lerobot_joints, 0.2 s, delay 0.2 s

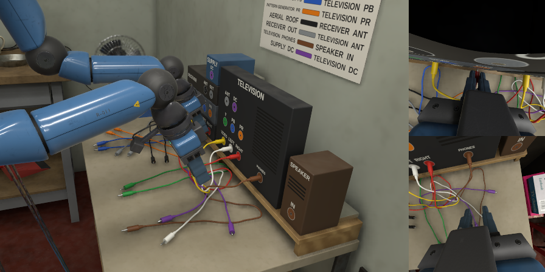R joints -14 -5 107 -6 -78 14, 489 -139 912, 42 0 -91, 0 -100 0, 27. L joints -4 14 74 -1 -61 2, 627 180 867, 47 -2 -88, -4 -100 0, 10. Torso joints 785. Base. Camera 236 -730 1308, 36 83 -43, 92 -38 5
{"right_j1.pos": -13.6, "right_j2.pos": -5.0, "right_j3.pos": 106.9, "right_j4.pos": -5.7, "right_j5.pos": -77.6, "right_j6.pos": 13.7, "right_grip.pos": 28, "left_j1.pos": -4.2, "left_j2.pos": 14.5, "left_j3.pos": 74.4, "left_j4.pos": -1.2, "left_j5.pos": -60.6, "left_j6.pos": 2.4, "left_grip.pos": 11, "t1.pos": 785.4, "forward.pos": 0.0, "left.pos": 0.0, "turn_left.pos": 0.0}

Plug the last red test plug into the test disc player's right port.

{"right_j1.pos": -13.6, "right_j2.pos": -4.9, "right_j3.pos": 106.9, "right_j4.pos": -5.7, "right_j5.pos": -77.6, "right_j6.pos": 13.7, "right_grip.pos": 28, "left_j1.pos": -4.2, "left_j2.pos": 16.1, "left_j3.pos": 72.7, "left_j4.pos": -1.5, "left_j5.pos": -62.6, "left_j6.pos": 3.2, "left_grip.pos": 0, "t1.pos": 785.4, "forward.pos": 0.1, "left.pos": 0.0, "turn_left.pos": 0.0}
